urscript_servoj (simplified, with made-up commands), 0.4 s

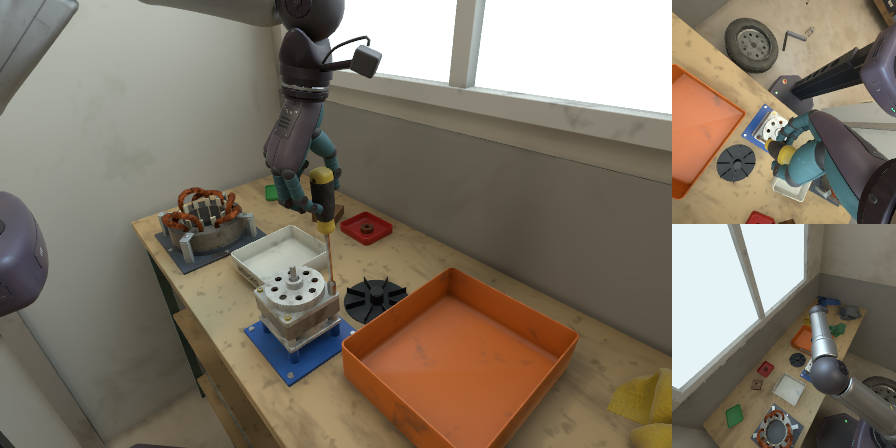R joints -10 53 -68 82 42 86 120, 504 -248 1118, 46 6 -89, -89 1 -46, 29, tips 15 26 124, 24 69 125, 6 71 125, -10 43 56, -22 42 50. Torso joints 800. Base. Camera 221 -652 1360, 51 69 -51, 78 -62 -5
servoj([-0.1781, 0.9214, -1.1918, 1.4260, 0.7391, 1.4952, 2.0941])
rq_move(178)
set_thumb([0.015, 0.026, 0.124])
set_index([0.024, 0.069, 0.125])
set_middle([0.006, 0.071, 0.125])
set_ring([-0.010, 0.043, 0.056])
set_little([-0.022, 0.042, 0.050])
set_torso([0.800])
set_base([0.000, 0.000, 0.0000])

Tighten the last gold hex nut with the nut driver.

servoj([-0.1852, 0.9464, -1.2294, 1.4274, 0.8312, 1.5430, 2.4003])
rq_move(218)
set_thumb([0.017, 0.040, 0.121])
set_index([0.023, 0.059, 0.123])
set_middle([0.006, 0.061, 0.122])
set_ring([-0.011, 0.043, 0.056])
set_base([0.000, 0.000, -0.0001])
